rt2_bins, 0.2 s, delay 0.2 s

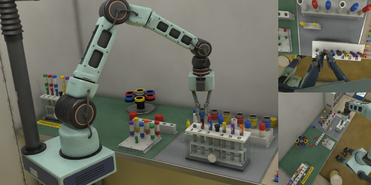R 500 -157 1042, 0 0 -100, 58 -81 0, 11. Base. Camera -589 -1055 1640, 62 72 -32, 74 -67 -7

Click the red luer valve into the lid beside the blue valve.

0 128 128 129 128 128 128 255 128 128 128
